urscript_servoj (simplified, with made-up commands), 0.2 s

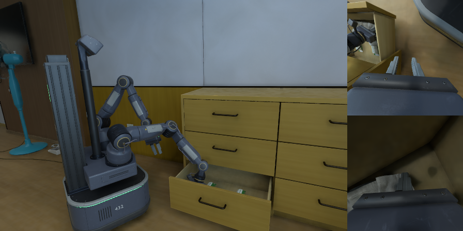R joints -1 96 -63 66 -131 -58 132, 425 -380 103, -39 -3 -92, -7 100 0, 0. L joints -47 50 -11 118 3 7 63, 352 -85 342, 16 -30 -94, -41 85 -34, 36. Torso joints 12. Camera -258 -1247 921, 53 81 -24, 83 -56 -5
right: servoj([-0.0142, 1.6802, -1.1036, 1.1537, -2.2783, -1.0197, 2.3123])
right: rq_move(255)
left: servoj([-0.8274, 0.8729, -0.1852, 2.0580, 0.0446, 0.1195, 1.0920])
left: rq_move(172)
set_torso([0.012])

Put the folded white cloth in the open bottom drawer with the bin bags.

right: servoj([-0.0213, 1.6688, -1.1073, 1.1678, -2.2801, -1.0223, 2.3058])
right: rq_move(254)
